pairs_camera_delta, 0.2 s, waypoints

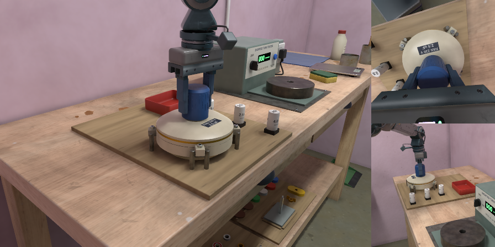R 21 -42 660, -2 92 40, -76 24 -60, 57. Camera 334, 2 -92 -39

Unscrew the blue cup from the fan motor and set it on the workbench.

position x=+1 y=+0 z=+1 rotation rx=+0.1 ry=-27.2 rz=-11.5 grip=-10
